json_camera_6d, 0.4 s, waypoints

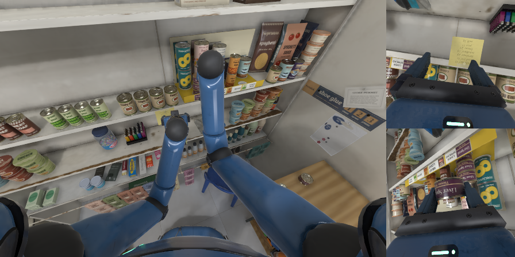R 74 -215 595, 12 -18 98, -99 -12 10, 64. L -87 -55 662, -15 -27 95, -98 14 -12, 93. Base. Head 0 49. Camera 856, 0 -66 -75
{"right": {"position": [0.074, -0.215, 0.595], "rotation": [-0.096, 0.978, 0.187, -0.989, -0.115, 0.096], "gripper": 0.064}, "left": {"position": [-0.087, -0.055, 0.662], "rotation": [0.098, 0.954, 0.284, -0.984, 0.135, -0.116], "gripper": 0.093}, "base": [0.000, 0.000, 0.000], "head": [0.001, 0.851]}

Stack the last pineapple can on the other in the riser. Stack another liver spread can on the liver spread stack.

{"right": {"position": [0.041, -0.278, 0.644], "rotation": [-0.105, 0.975, 0.196, -0.986, -0.128, 0.106], "gripper": 0.054}, "left": {"position": [-0.137, 0.016, 0.714], "rotation": [0.064, 0.979, 0.194, -0.994, 0.079, -0.073], "gripper": 0.093}, "base": [0.000, 0.000, 0.000], "head": [0.001, 0.851]}
